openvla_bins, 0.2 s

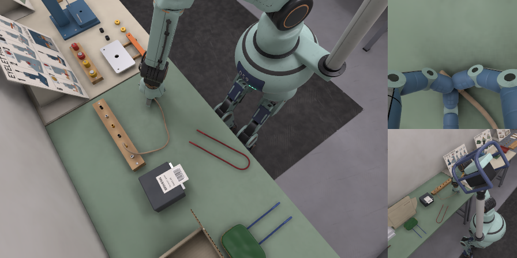R -178 -136 998, -22 20 95, 75 66 3, 1, tips 0 -7 128, 8 3 132, -9 3 132. Base. Camera 856, -4 -40 -91

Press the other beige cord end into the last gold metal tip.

127 126 120 124 128 133 2 128 128 128 128 128 128 128 128 128 128 128 128
